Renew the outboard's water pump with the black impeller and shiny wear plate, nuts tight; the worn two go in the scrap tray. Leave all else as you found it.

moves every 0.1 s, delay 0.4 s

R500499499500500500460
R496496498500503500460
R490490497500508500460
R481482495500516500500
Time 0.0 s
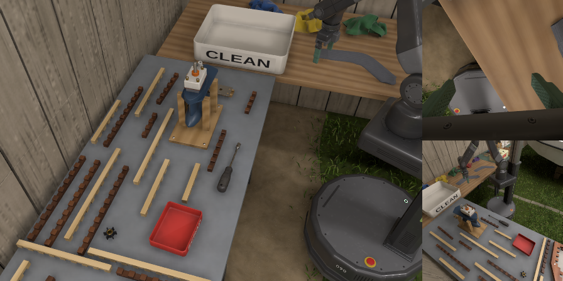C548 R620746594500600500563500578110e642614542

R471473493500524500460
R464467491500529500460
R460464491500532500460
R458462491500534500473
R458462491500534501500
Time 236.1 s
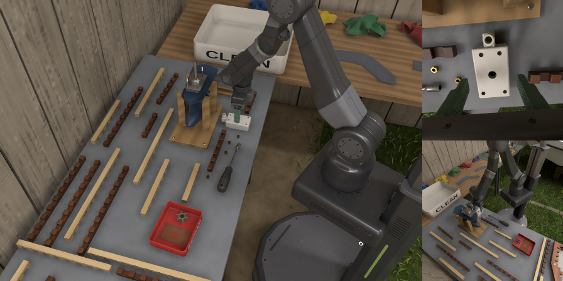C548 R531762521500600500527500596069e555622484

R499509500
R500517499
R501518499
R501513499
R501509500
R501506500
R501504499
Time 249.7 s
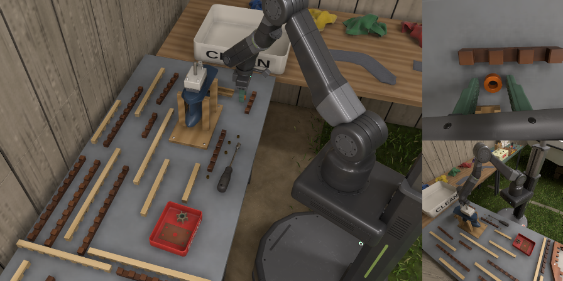C548 R537774560500600500474500404039e556640509

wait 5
R500498500
R500496500
R500495499
R501493499
R501490499
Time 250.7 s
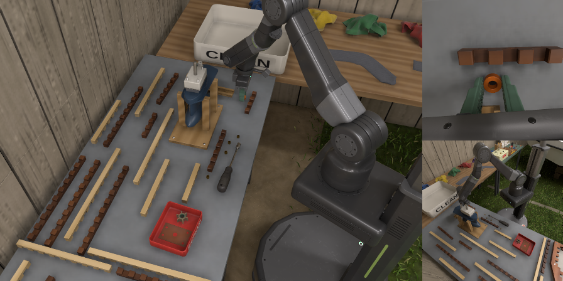C548 R536774560500600500474500404025e556640509

R501486499
R500478499
R500469499
R500456499500499500500
R500443499500497500500
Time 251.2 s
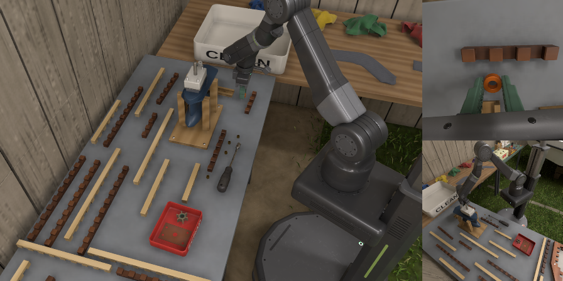C548 R537770560500600500474500404025e558637507

R497437496500493500500
R493437493500487500500
R486439488500478500500
R480441483500471500500
R472448476499468499500
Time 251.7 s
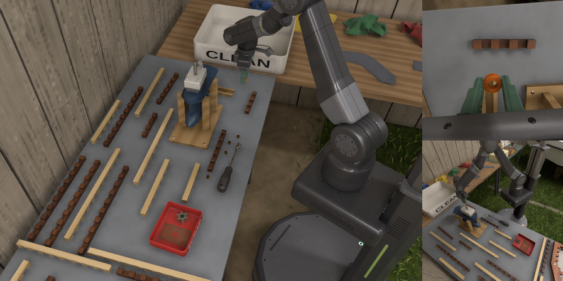C548 R536744559500600500479500402025e566623496

R464456471499468499500
R459462467500468500500
R459464465500468501500
R459465465499469501500
R458466466499469500500
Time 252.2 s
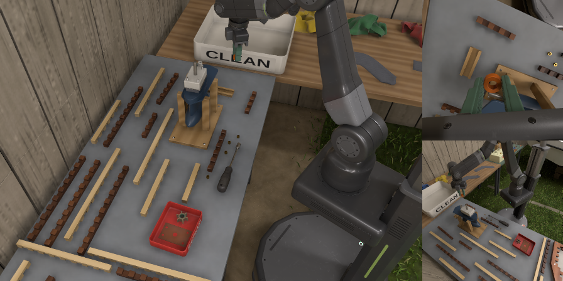C548 R523714549501600500532500405025e570613481

R460467468500470500500
R464471470500473500500
R473482477500478500500
R483495485499482501500
R491507492499485501500
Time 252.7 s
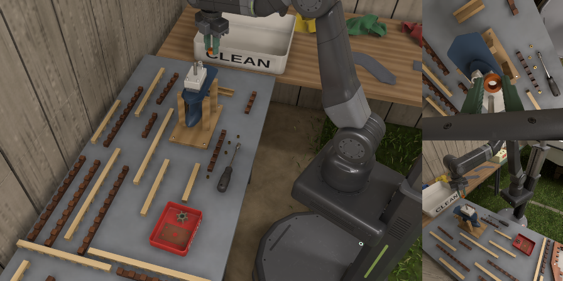C548 R502696531500600500577500436025e567611471

R496514496500487500500
R499514498500492500500
R500509499
R501504500
hold
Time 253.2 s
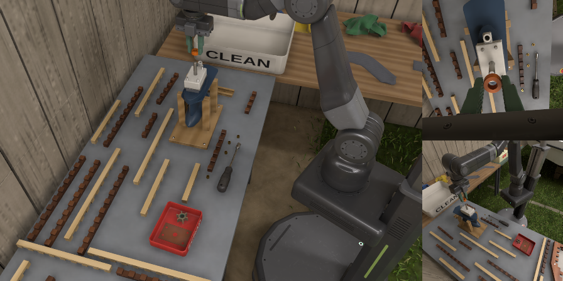C548 R490692522500600500595500469025e562612467

hold
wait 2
R501505499
R501511499
R501513500
R501513500
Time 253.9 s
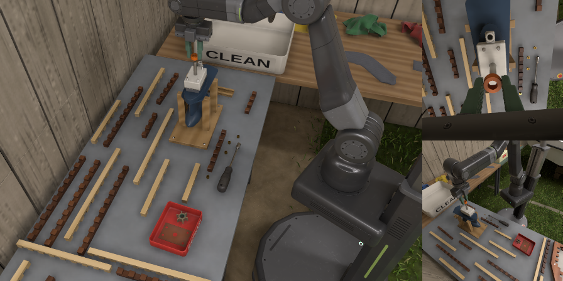C548 R490696522500600500596500473025e561613467

R501518499
R501524499
R501522500
R501517500
R501511500
